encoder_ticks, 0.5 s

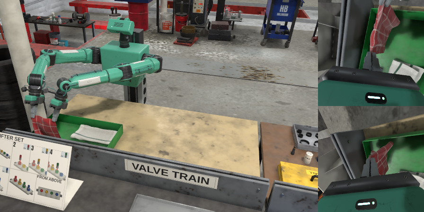R joints 106 26 -105 58 -85 69 120, 846 -236 192, 40 2 -91, -91 -3 -40, 2. L joints 103 -8 -105 34 103 -65 -44, 839 -97 194, 42 -20 -89, -91 -11 -40, 3. Torso joints 542. Base. Camera 1923 874 1094, -82 -26 -52, -31 95 1
3252,2341,848,2704,1077,2838,3413,2,3221,1952,851,2433,3223,1310,1549,3,542,0,0,2048

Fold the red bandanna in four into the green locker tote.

3251,2339,848,2701,1077,2838,3412,0,3221,1952,851,2433,3223,1310,1550,0,542,0,0,2048
